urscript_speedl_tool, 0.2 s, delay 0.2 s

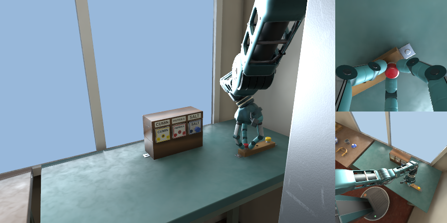R 283 388 792, 0 100 0, -81 0 59, 18, tips 0 -16 153, 15 9 153, -16 9 153. Base. Camera 430, -1 30 95, 100 4 0

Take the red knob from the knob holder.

speedl(in_tool([0.031, 0.046, -0.038, -0.66, -0.16, 0.13]), a=5)
rq_move(225)
set_thumb([0.000, -0.011, 0.010])
set_index([0.010, 0.004, 0.013])
set_middle([-0.008, 0.005, 0.012])
set_base([0.000, 0.000, 0.00])
